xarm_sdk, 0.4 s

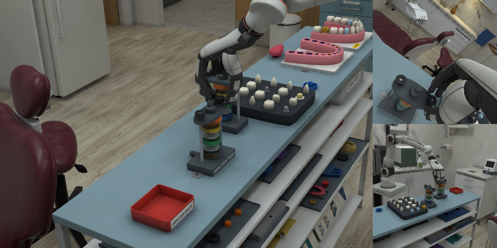R 676 -33 185, 0 0 -100, 91 -42 0, 34, tips 22 38 177, 34 94 178, 9 94 178, -14 57 94, -30 55 85. Base. Camera 558 1311 802, 14 -88 -46, -99 -13 -5
arm.set_servo_cartesian([676.4, -33.0, 184.8, -179.7, 0.1, 65.2])
arm.set_gripper_position(214)
arm.move_thumb(21.6, 38.5, 176.6)
arm.move_index(33.8, 93.9, 178.3)
arm.move_middle(8.6, 94.2, 177.8)
arm.move_ring(-14.2, 57.1, 94.0)
arm.move_little(-30.0, 55.2, 84.6)
base.move(0.0, 0.0, 0.0)

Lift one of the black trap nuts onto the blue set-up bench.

arm.set_servo_cartesian([676.5, -33.0, 183.2, -179.8, 0.0, 65.2])
arm.set_gripper_position(166)
arm.move_thumb(21.6, 44.5, 176.6)
arm.move_index(33.8, 86.9, 178.3)
arm.move_middle(8.6, 88.7, 177.8)
arm.move_ring(-14.4, 56.5, 93.5)
arm.move_little(-30.0, 55.3, 84.8)
base.move(0.1, 0.0, 0.0)
